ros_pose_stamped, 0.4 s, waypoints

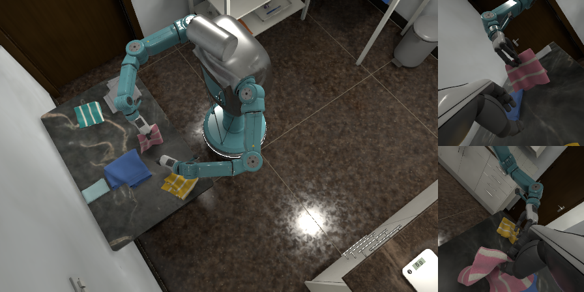R 572 25 902, 0 0 -100, -2 100 0, 2, tips 14 32 125, 21 48 125, 4 50 125. L 586 192 852, 17 -29 -94, -47 82 -34, 31, tips 15 -24 125, 21 -69 126, 4 -70 125. Base. Camera 637 798 2409, -19 -31 -93, -81 58 -3
right_pose: {position: {x: 0.5721, y: 0.0250, z: 0.9019}, orientation: {x: -0.011, y: 1.000, z: 0.001, w: 0.000}}
right_gripper: {position: 0.0017}
right_thumb: {thumb_x: 0.0142, thumb_y: 0.0323, thumb_z: 0.1250}
right_index: {index_x: 0.0214, index_y: 0.0477, index_z: 0.1247}
right_middle: {middle_x: 0.0042, middle_y: 0.0503, middle_z: 0.1252}
left_pose: {position: {x: 0.5864, y: 0.1915, z: 0.8523}, orientation: {x: -0.254, y: 0.952, z: -0.165, w: 0.046}}
left_gripper: {position: 0.0305}
left_thumb: {thumb_x: 0.0151, thumb_y: -0.0240, thumb_z: 0.1247}
left_index: {index_x: 0.0212, index_y: -0.0694, index_z: 0.1256}
left_middle: {middle_x: 0.0039, middle_y: -0.0696, middle_z: 0.1251}
base: {forward: 0.0000, left: 0.0000, turn_left: 0.000}

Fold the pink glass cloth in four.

right_pose: {position: {x: 0.5722, y: 0.0249, z: 0.9019}, orientation: {x: -0.011, y: 1.000, z: 0.001, w: 0.001}}
right_gripper: {position: 0.0000}
right_thumb: {thumb_x: 0.0157, thumb_y: 0.0465, thumb_z: 0.1210}
right_index: {index_x: 0.0206, index_y: 0.0404, index_z: 0.1224}
right_middle: {middle_x: 0.0047, middle_y: 0.0472, middle_z: 0.1235}
left_pose: {position: {x: 0.5864, y: 0.1915, z: 0.8522}, orientation: {x: -0.254, y: 0.952, z: -0.165, w: 0.046}}
left_gripper: {position: 0.0304}
left_thumb: {thumb_x: 0.0150, thumb_y: -0.0242, thumb_z: 0.1247}
left_index: {index_x: 0.0212, index_y: -0.0695, index_z: 0.1256}
base: {forward: 0.0001, left: 0.0002, turn_left: 0.000}
